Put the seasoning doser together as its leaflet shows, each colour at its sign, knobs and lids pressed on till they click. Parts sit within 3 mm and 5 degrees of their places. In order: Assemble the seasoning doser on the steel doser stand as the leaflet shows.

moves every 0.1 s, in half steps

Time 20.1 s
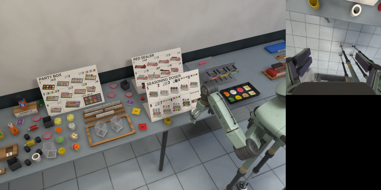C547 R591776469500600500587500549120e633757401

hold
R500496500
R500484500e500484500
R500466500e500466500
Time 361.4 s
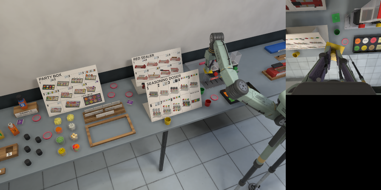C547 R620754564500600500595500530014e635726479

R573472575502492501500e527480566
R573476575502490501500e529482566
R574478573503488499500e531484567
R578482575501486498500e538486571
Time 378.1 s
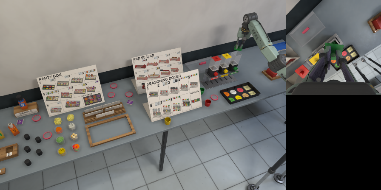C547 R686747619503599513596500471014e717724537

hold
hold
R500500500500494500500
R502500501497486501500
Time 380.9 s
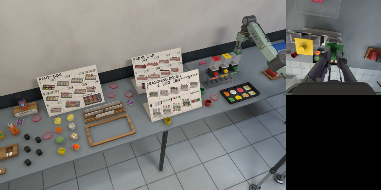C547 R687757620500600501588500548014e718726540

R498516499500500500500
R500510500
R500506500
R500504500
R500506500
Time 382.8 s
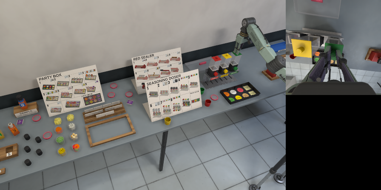C547 R687760620499600501588500548014e716727538

hold
R500506500
hold
hold
R500502500
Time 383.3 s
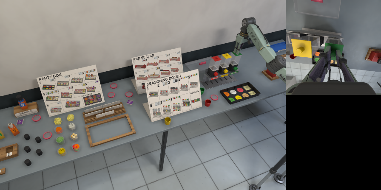C547 R687760620500600501588500548014e716727538

R500498500498500499514
hold
hold
R500500500
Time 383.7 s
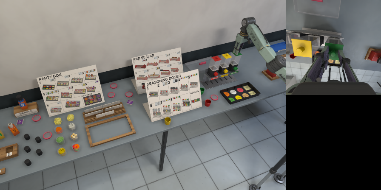C547 R687759620500600501588500548028e717728539

hold
hold
R500482500
R501464498500500500530
R502458489499504502500e517478503
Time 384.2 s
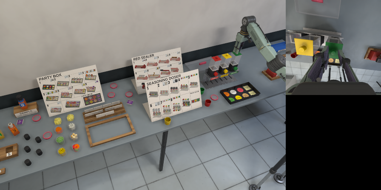C547 R687756620500600501588500548028e719727541

R504470474497510501500e502476482
R505482447494520498500
R505494425492530497500
R492508415492536497500
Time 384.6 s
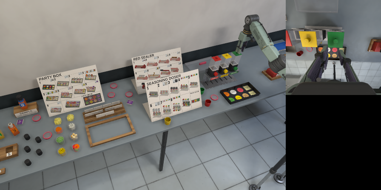C547 R688751610500600497594501535034e715722531

R480524416493538496500e461496416
R464542423495538497500
R455550429494538498500
R453550439491536499500
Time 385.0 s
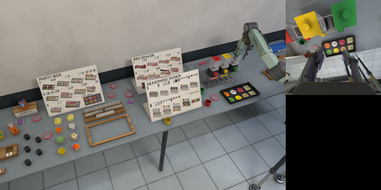C547 R682759593500600493600501508058e707723514

R455546448487536499500
R459542453483534501500e488514485
R461538457482534503500e492508490
R464534460481532504500e494508494
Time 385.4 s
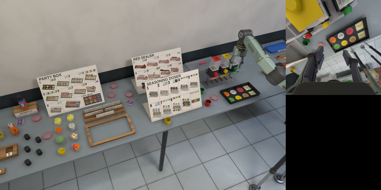C547 R673768582497598483598500482058e704726509

R464534460480532506500e494506494
R466532464479532508500
R466530464480532509500
R467530467480530509500
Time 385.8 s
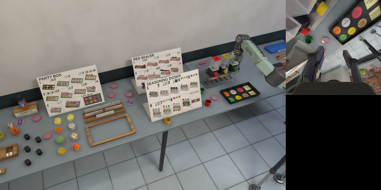C547 R666775574486595470591500459058e703728507

R467530467481530512500
R467528467483530513500
R466528467481532514500
R467526470481530514500e501492477
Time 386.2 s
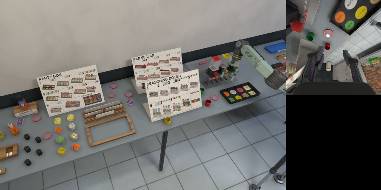C547 R659781567471588462580500440058e702729503

R469528471483530515500
R468526468485530516500
R468528468485530516500e487520461
R467526470487530518500
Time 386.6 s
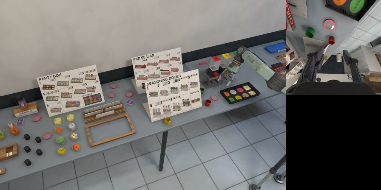C547 R652787560452579461564500423058e701729497

R468528472488530519500e488522455
R467528470487530520500e489524450
R469530471490530520500e492522450
R466530471490532520500e490530444
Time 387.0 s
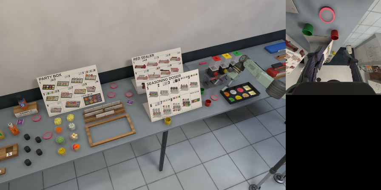C547 R645793554434567467546500411058e699734487

R468530472492532521500e494530442
R469532471493530522500e497530441
R469534471493530522500e497540437
R469532474496528521500e500536441
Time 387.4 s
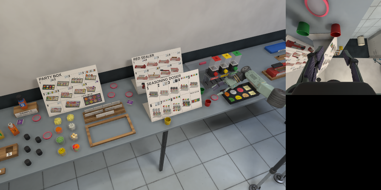C547 R639799548419554480524500403058e698741474

R473536476497526519500
R482528484499518513500
R490524489500510507500
R496512495
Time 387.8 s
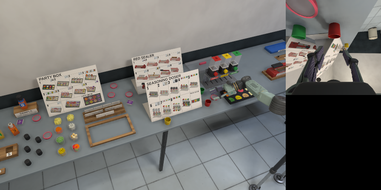C547 R635806544411545491511500401058e699745466

R498504499499502502500
R500500500
R500500500500500500500
hold
hold
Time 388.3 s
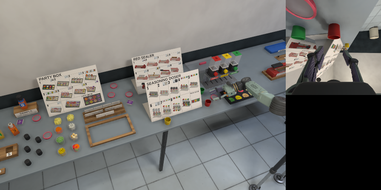C547 R634806544411545491510500400058e699745466

R491514499
R482528495
R482542495499500497500
R488550497
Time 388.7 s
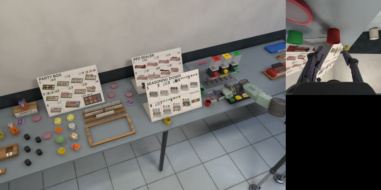C547 R631813543412546491510500400058e698749466

R493548500
R498544499
R500534500
R500524500
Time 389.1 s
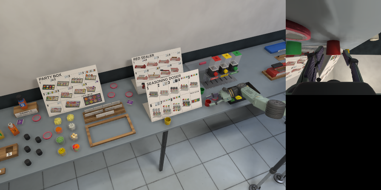C547 R631821543411546491510500400058e696754467

R500512500
hold
hold
R500500500500500500483
